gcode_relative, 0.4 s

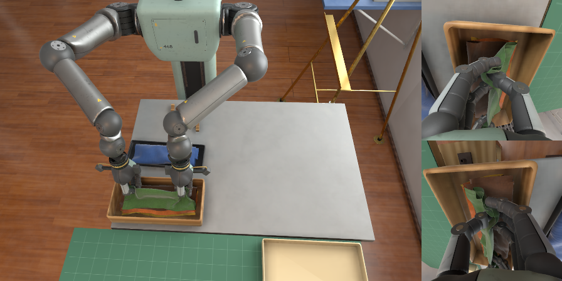R 666 -147 846, 19 5 -98, -98 0 -19, 0, tips 0 -4 144, 23 -1 143, 0 11 149, -23 -2 143. L 669 38 847, 22 -4 -98, 98 0 22, 0, tips 0 0 144, 23 5 143, 0 -16 149, -23 6 143. Base. Camera 1105 197 1870, -54 -6 -84, -6 100 -4

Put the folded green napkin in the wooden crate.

T1 G91 G1 X-2.0 Y0.6 Z-5.0 A0.1 B3.4 C0.0 S0.0
T2 G91 G1 X-2.0 Y-0.6 Z-5.4 A-0.3 B2.9 C0.0 S0.0
